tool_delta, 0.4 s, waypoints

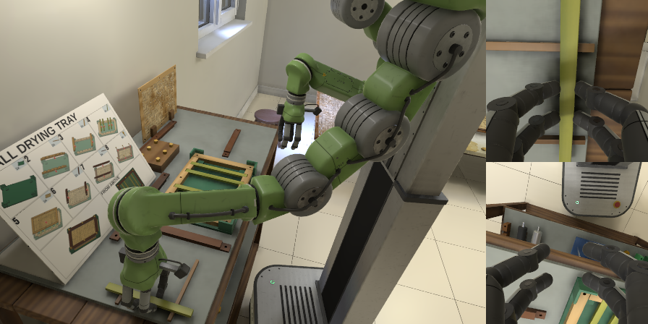R 203 539 937, 0 100 0, 6 0 -100, 33, tips 18 -25 147, 18 24 147, -18 24 147, -18 -24 147. L -141 634 394, 0 100 0, -26 0 -97, 12, tips 18 14 146, 18 -14 147, -18 -14 147, -18 14 147. Base. Camera 665, 5 56 83, 100 -10 0

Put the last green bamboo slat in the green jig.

R500500500500500500499t500500499i500500500m500500500r500500500 L500500498500500500488t500473484i500538475m500538475r500462475 B500500500
